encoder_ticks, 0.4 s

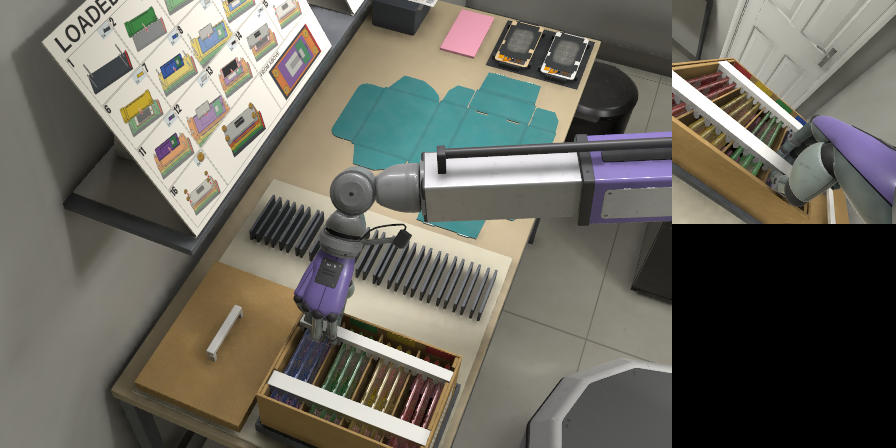R joints -37 82 197 41 -71 -80, 536 518 127, -2 7 -100, -30 95 7, 15, tips 15 32 121, 23 63 122, 5 62 123, -8 28 65, -16 31 56. Torso joints 672. Base. Camera 90 1018 1205, 42 -48 -77, -76 -65 0
1629,2983,197,2512,1235,1134,15,15,32,121,23,63,122,5,62,123,-8,28,65,-16,31,56,672,0,0,2048

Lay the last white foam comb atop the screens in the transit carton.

1629,2990,196,2512,1229,1139,22,14,27,120,23,68,122,5,69,122,-8,28,66,-17,31,57,673,0,0,2048
